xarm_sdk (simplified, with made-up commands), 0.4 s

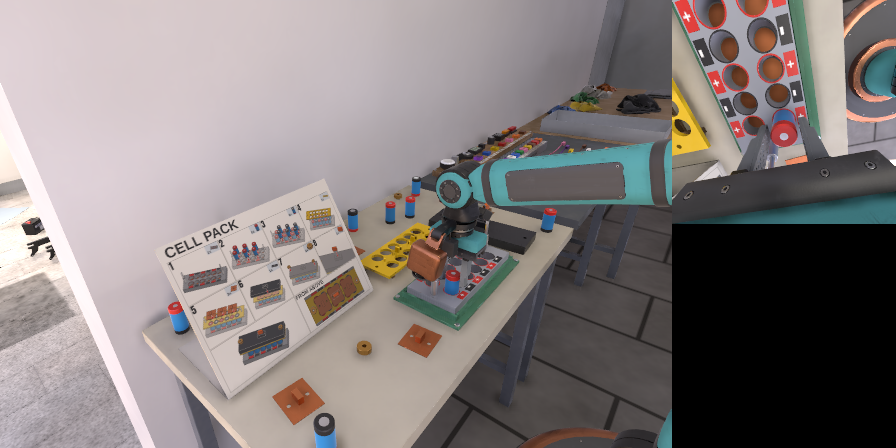R 477 -121 74, 0 0 -100, -98 18 0, 40. Base. Camera 284 624 605, 50 -73 -46, -84 -54 -5
arm.set_servo_cartesian([477.5, -121.0, 74.0, 179.9, -0.1, -100.4])
arm.set_gripper_position(308)
base.move(0.0, 0.0, 0.0)

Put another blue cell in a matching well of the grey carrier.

arm.set_servo_cartesian([478.3, -121.1, 100.2, 180.0, -0.1, -100.4])
